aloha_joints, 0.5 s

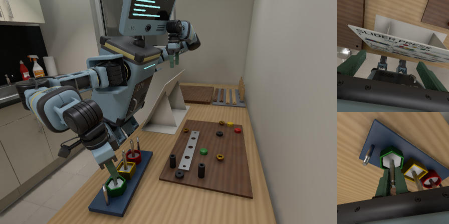R joints 117 111 -94 95 -80 83 -66, 285 -649 93, 15 17 -97, -76 65 -1, 11. L joints 134 25 -67 123 123 -104 106, 289 76 312, 0 0 -100, 0 -100 0, 110. Torso joints 434. Base. Camera 583 -1018 478, -28 88 -39, 96 29 -3
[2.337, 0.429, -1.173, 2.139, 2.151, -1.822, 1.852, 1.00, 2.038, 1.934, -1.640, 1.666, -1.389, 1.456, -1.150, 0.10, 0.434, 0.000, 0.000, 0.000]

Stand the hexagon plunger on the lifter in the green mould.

[2.339, 0.427, -1.172, 2.138, 2.152, -1.823, 1.852, 1.00, 2.068, 1.935, -1.666, 1.666, -1.399, 1.457, -1.151, 0.07, 0.433, 0.000, 0.000, 0.000]
